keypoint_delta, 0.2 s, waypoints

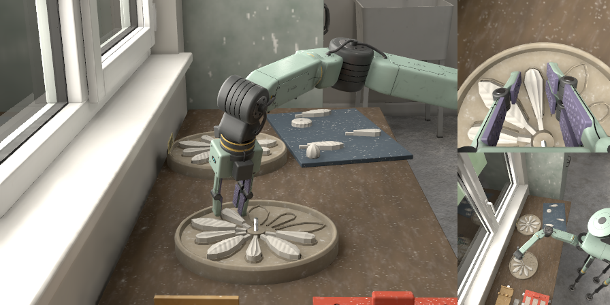R -16 532 1292, -13 93 34, 93 -1 38, 35. Base. Camera 582, -1 31 95, 100 3 0

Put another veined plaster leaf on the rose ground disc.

R500496500 B500500500
